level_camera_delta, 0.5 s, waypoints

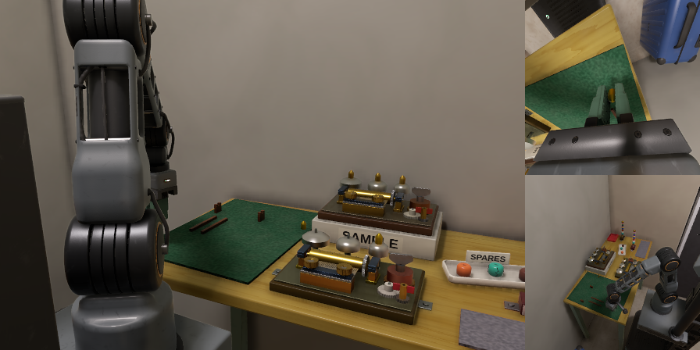R -237 319 885, 0 100 1, -75 -1 66, 12. Base. Camera 1261, 0 25 97, 100 1 0

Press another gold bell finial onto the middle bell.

R597463473500500500495 B500500500
